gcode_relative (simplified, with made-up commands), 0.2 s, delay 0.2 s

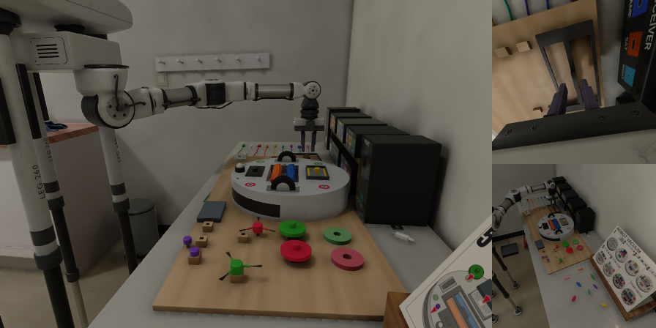R 800 392 76, 0 0 -100, 100 7 0, 26. Base. Camera 720 -696 339, -15 95 -29, 99 15 -2

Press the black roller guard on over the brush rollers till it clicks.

G91 G1 X0.9 Y-0.3 Z-6.0
